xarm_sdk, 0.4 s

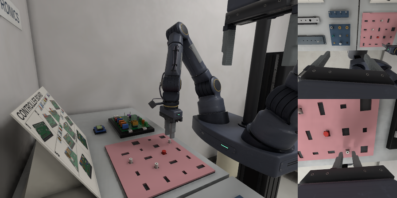R 366 -71 44, 0 0 -100, 10 -99 0, 28. L 392 290 358, 0 0 -100, 0 -100 0, 110. Base. Camera 686 510 347, -35 -91 -21, -94 35 1
right.set_servo_cartesian([366.5, -70.9, 43.7, -179.9, -0.1, 5.8])
right.set_gripper_position(215)
left.set_servo_cartesian([391.8, 290.1, 357.6, 180.0, 0.1, 0.0])
left.set_gripper_position(850)
base.move(0.0, 0.0, 0.0)

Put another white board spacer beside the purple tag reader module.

right.set_servo_cartesian([366.3, -70.9, 18.7, -179.9, -0.1, 5.8])
left.set_servo_cartesian([391.8, 290.1, 357.7, 180.0, 0.1, 0.0])
base.move(0.0, -0.1, 0.0)
